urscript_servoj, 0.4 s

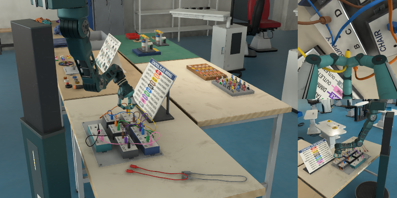R joints -32 19 75 -43 -103 -71, 472 138 910, 14 -3 -99, -15 99 -5, 1, tips 0 -9 138, 5 3 136, -9 5 138. Torso joints 827. Base. Camera -682 -1389 1744, 60 70 -37, 76 -65 0
servoj([-0.5524, 0.3364, 1.3073, -0.7542, -1.7937, -1.2422])
rq_move(254)
set_thumb([0.000, -0.009, 0.138])
set_index([0.005, 0.003, 0.136])
set_middle([-0.009, 0.005, 0.138])
set_torso([0.827])
set_base([0.000, 0.000, 0.0000])

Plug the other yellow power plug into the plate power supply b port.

servoj([-0.5519, 0.3370, 1.2973, -0.7529, -1.7858, -1.2357])
rq_move(255)
set_thumb([0.000, 0.001, 0.130])
set_index([-0.005, -0.003, 0.127])
set_middle([0.005, -0.003, 0.126])
